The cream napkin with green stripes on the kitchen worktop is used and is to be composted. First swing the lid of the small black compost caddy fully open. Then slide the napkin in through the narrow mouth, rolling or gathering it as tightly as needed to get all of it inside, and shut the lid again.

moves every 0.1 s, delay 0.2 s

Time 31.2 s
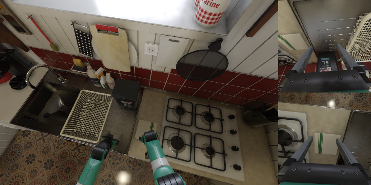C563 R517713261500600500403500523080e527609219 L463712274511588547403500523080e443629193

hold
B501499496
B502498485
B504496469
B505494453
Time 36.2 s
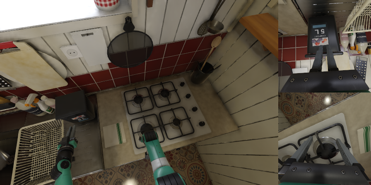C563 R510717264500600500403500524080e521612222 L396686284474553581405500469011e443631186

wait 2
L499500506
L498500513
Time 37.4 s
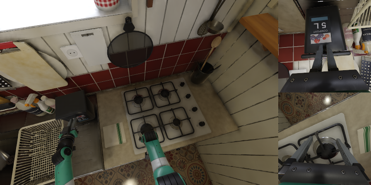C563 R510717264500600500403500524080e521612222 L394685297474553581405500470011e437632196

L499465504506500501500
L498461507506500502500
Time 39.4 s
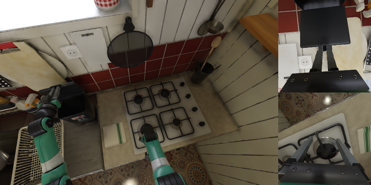C563 R510717264500600500403500524080e521612222 L385642328472538588405500470011e427628218

hold
hold
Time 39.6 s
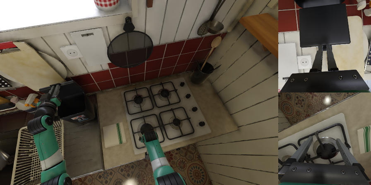C563 R510717264500600500403500524080e521612222 L384641329472538588405500470011e426628219

L501503494
L503506488
L507512477500501500500
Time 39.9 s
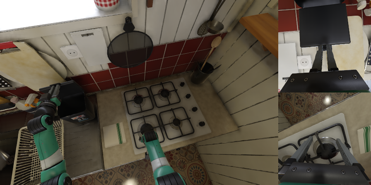C563 R510717264500600500403500524080e521612222 L384641329472538588405500470011e426628220

L513516469499502500540
L525521466497503499540
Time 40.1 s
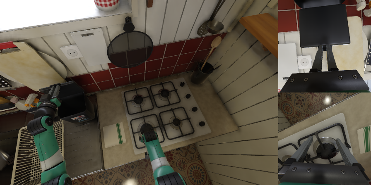C563 R510717264500600500403500524080e521612222 L384642328472538588405500470011e426628218

L538524467495504498540
L550527470493504497540
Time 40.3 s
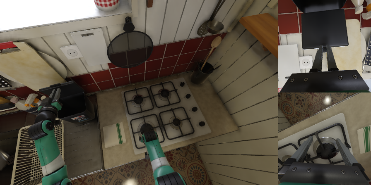C563 R510717264500600500403500524080e521612222 L386644323473538588404500471012e428630214

L556528471491505496539
L558530471489505496500
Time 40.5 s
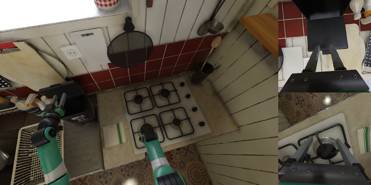C563 R510717264500600500403500524080e521612222 L391648317475540588404500473041e431631208

L556532470488505496500
L554538471487505496500
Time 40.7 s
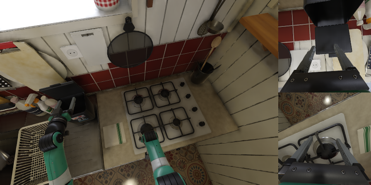C563 R510717264500600500403500524080e521612222 L401652312478545587403501475070e434632202

L551544473486505495500
L548551477485505495500
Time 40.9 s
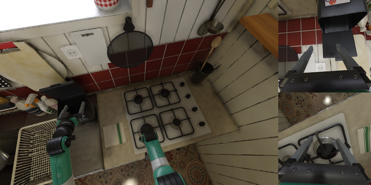C563 R510717264500600500403500524080e521612222 L410658307481551584403501477080e436632197

L544556480484505495500
L541559482483504495500
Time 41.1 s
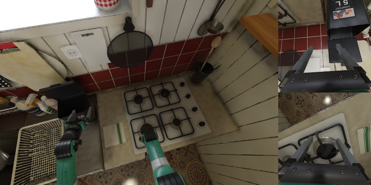C563 R510717264500600500403500524080e521612222 L419664303485558580402502480080e437632193

L539560483483504495500
L538560482482504496500
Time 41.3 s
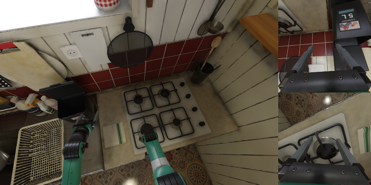C563 R510717264500600500403500524080e521612222 L427673299488565575402503482080e437632192

L536560479482504497500
L535559474482504498500
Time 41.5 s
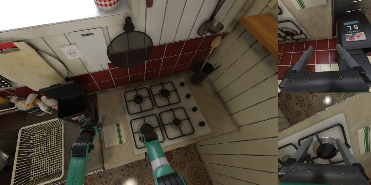C563 R510717264500600500403500524080e521612222 L433684296491572569401504484080e436632194

L533557470482503498500
L529552467483503499500
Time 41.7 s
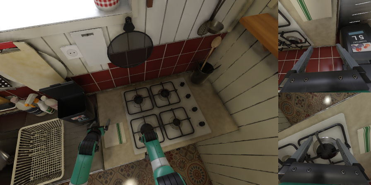C563 R510717264500600500403500524080e521612222 L439694293494579561401504485080e436632196

L524545467484503500500
L517534473488502501500
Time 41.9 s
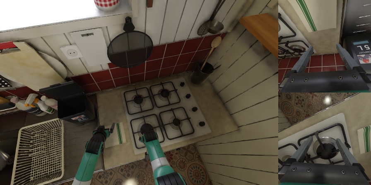C563 R510717264500600500403500524080e521612222 L445704288496585553401503487080e437632199

L512523480491501501500
L506512489
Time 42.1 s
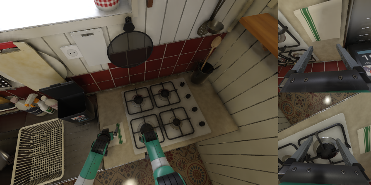C563 R510717264500600500403500524080e521612222 L449712283497589545401502488080e438632201

hold
hold
